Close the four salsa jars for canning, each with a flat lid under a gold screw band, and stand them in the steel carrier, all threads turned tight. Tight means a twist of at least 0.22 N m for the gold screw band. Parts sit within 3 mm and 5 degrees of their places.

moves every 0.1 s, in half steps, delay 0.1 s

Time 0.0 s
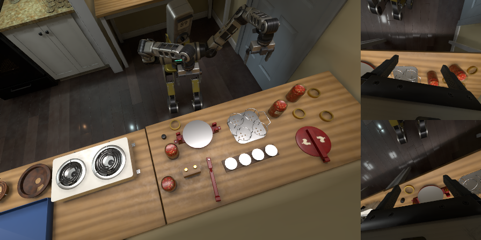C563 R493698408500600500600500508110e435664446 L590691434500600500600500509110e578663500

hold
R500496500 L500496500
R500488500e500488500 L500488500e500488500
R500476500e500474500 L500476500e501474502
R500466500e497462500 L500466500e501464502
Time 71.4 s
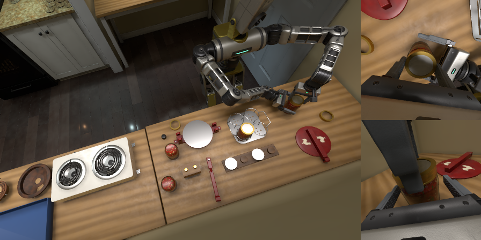C563 R656740385589521460460500409110e549696379 L651729388498600500408498539073e689670450

R468492513 L499480498
R442486526 L491458494500500500500
R420478536502502499500 L481442487
R410464528518506497500 L459440473
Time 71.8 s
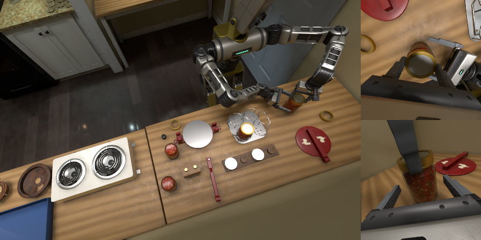C563 R647738390589521460459500409110e545695376 L651724387498600501408498538073e688669449

R411448516535508495500 L438450460
R420428497550512492500e419462468 L426460454e461468430
R431414482558516492500 L424464450499500498500e454466430
R429416471562520491500 L424466450
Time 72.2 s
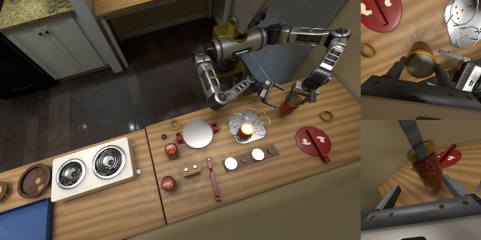C563 R626722391587531461452533419110e525686368 L635713376499600501408498539073e680662433

R419430464566524490492 L424468450
R410446458569528491500 L422468452
R401462456572532491500 L422470452499500498500e434480441
R398474454572536491500 L424472450e428476445
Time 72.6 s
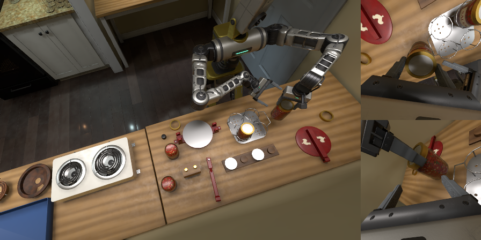C563 R606710382581546464442570459102e498680367 L618707365499600501408499539073e666658418

R394482452573540493500 L424474450
R394488452576546493500 L424482450
R392492453574550495500 L426494454499500498500
R392496453571554494500 L446516467
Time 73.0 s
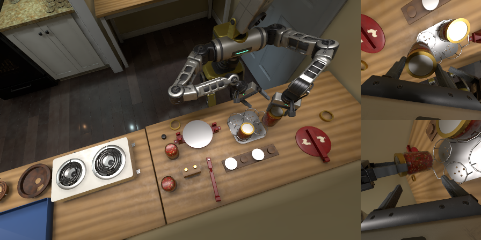C563 R583707371572561468444579524102e472677378 L601704354500600501408500539073e649656407

R392498453570558495500 L470536482e471514483
R395502454569562498500 L493536493e493514493
R395502454568564499500 L500522500e500510497
R393502455563566500500 L500508500e502506499
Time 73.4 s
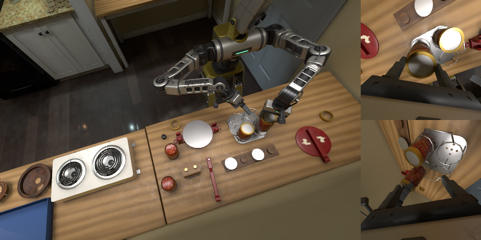C563 R562707361561574472467556576102e459676388 L597711351500600501408500538073e645659405

R393504455559568500500
R393506455556572503500
R393506455552574505500
R392504453549576507500
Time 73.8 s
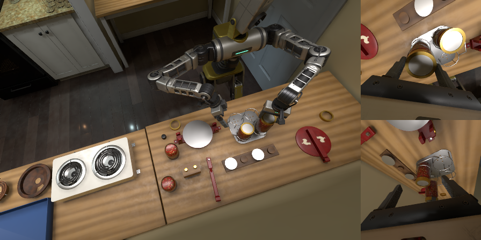C563 R535707350545587480523511597102e450675398 L597712351500600501408500539073e645660404

R389504453546578507500
R389504453540578509500e497492507
R389504453537578511500e502490499
R389502453532578512500e504494495
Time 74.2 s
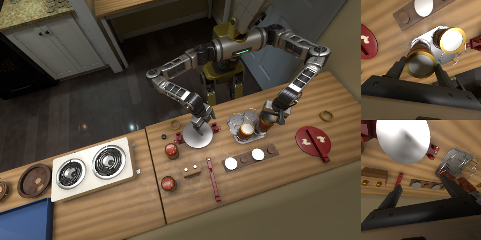C563 R510708339530595487574486565102e449674400 L597712351500600501408500539073e645660404

R389504453529576514500e508494490
R390504450525574514500e513492481
R390504450520570515500e517492476
R390508450516566516500e518492477
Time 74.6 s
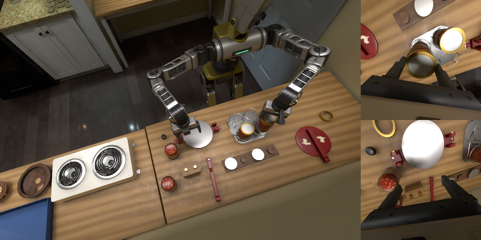C563 R488709330517598493597484518102e450673398 L597712351500600501408500539073e645660405

R392512451513562518500
R405528459510556518500
R426544467508546514500
R456544479504532509500
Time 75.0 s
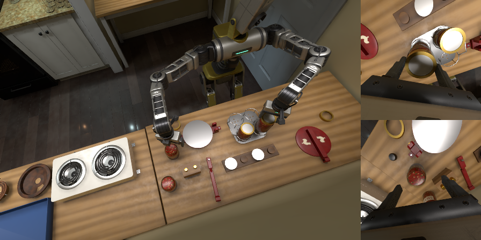C563 R465715320503600500594497467102e456672391 L597712351500600501408500539073e645660405

R484536491500518507500
R499522498499508506500
hold
hold
